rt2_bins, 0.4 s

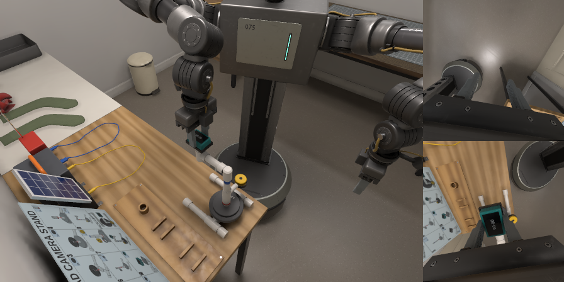R 556 -110 1066, 1 0 -100, -91 41 -1, 40. L 481 374 944, 0 0 -100, 95 -31 0, 60. Base. Camera 1013 90 1587, -64 -23 -73, -31 95 -2

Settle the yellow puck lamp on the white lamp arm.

0 128 128 128 128 128 128 128 128 128 128 128 128 128 115 128 128 128
